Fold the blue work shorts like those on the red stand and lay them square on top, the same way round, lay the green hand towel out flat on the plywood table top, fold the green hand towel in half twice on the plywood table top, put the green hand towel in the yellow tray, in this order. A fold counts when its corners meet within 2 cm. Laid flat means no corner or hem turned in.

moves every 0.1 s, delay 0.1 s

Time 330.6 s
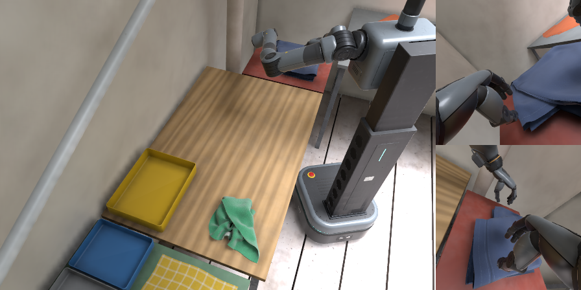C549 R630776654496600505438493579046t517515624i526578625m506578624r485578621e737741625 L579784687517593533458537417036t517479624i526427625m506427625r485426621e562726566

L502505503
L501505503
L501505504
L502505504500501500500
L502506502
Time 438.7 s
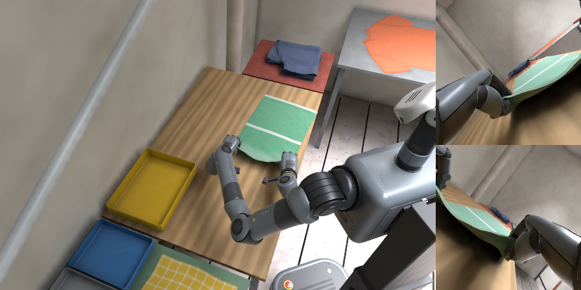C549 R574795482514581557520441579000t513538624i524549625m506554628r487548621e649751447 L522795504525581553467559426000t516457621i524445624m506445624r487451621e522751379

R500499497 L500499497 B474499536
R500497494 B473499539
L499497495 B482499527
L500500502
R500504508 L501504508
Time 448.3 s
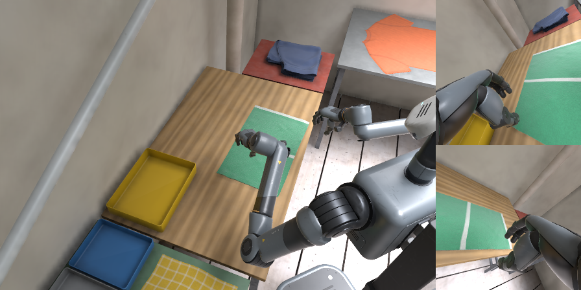C549 R611761503493599513450485586046t517515624i526578625m506578625r485578621e716711462 L532761474495599515531516406047t517485623i526422625m506421624r485422621e530753362

R508500516 L505499504499499500500
R505500511 L503499502
R502500505500500500500 L501500501500499500500
hold
hold
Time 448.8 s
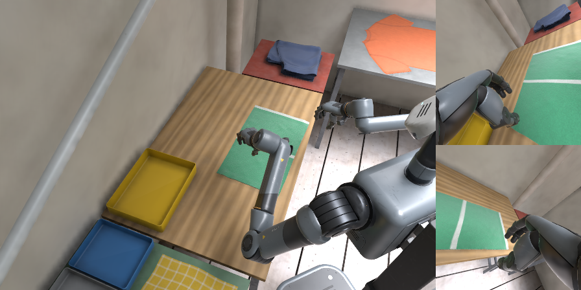C549 R614761509493599512449486585046t517515624i526578625m506578625r485578621e718708461 L534761475495599513533514407047t517485623i526422625m506421624r485422621e530754365

hold
B500500498
B501500493
B501500484
B502500476
R502500501 B503500468
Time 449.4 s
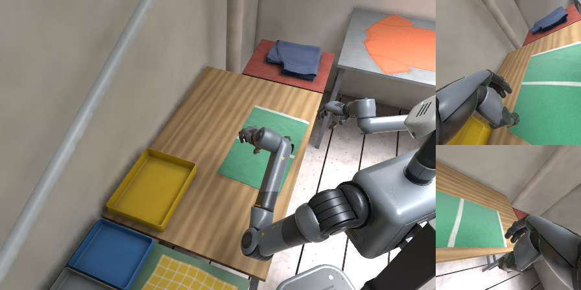C549 R618761510493599512452486586046t517515624i526578625m506578625r485578621e720708459 L537761478496599513530514406047t517485623i526422625m506421624r485422621e530754367

B504500461
L501500501 B504500455
B504500449
L501500500 B505500442
R501499499 B505500436
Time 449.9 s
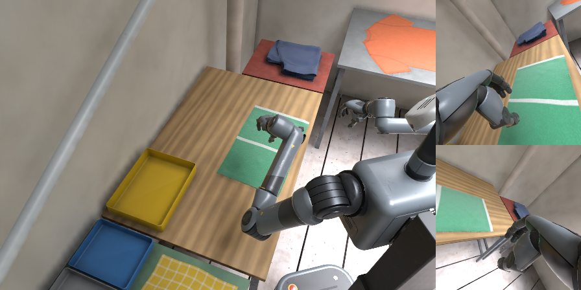C549 R642761512495599513467486593046t517515624i526578625m506578625r485578621e733708446 L556761495498599514514514402047t517485623i526422625m506421624r485422621e531754385

B505499432
R501500500 L501499500 B506499428
L501499500500501500500 B507499424
R501500500 B507499421
B506499419
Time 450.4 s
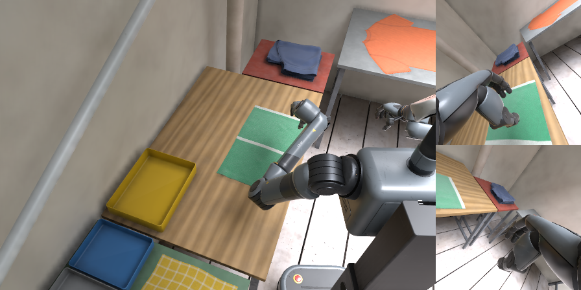C549 R681760507499599514493486599046t517515624i526578625m506578625r485578621e750708420 L594761514502599514486514402047t517485623i526422625m506421624r485422621e539754414

B506499418
B507499417
B507499417
B506499418
B506499421
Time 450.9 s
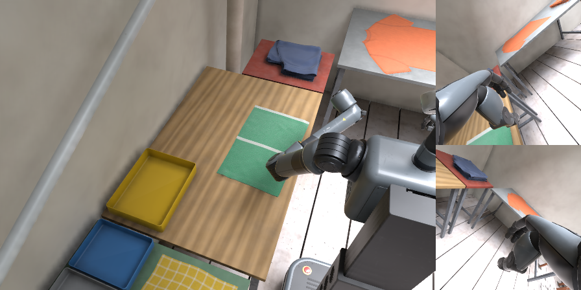C549 R722761489503599514524486596046t517515624i526578625m506578625r485578621e760708384 L641761522506599513456514411047t517485623i526422625m506421624r485422621e558754444

B506499422
B506499426
B505499430
B505499435
B505499439
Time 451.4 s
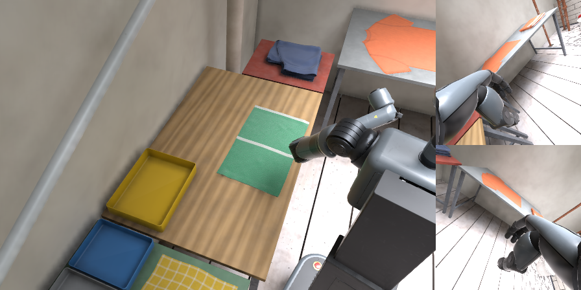C549 R751761462507599512550486586046t517515624i526578625m506578625r485578621e759708350 L683761517509599511433514427047t517485623i526422625m506421624r485422621e582754465

R499500500 B504499445
L499500500 B503499452
B503499459
R499499501 B502499466
B502499474
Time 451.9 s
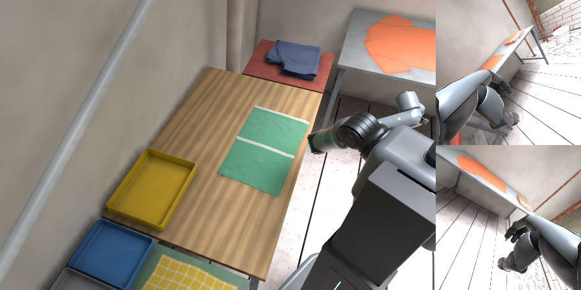C549 R766761441509599511565486575046t517515624i526578625m506578625r485578621e753708328 L709761507511599509421514440047t517485623i526422625m506421624r485422621e602754475

L499500501 B501499482
L499500501500499500500 B500499489
R499500501 L498500501 B502499496
B511499498
B524499501
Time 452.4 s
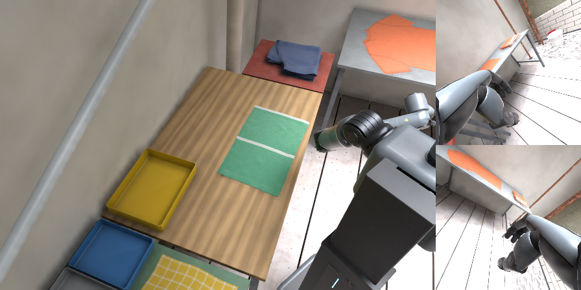C549 R770760435510599510569486571046t517515624i526578625m506578625r485578621e751708322 L715760503511599508419514444047t517485623i526422625m506421624r485422621e608754477

B537499507
B548500513
L503503503 B556501513
B561501511
B563501509
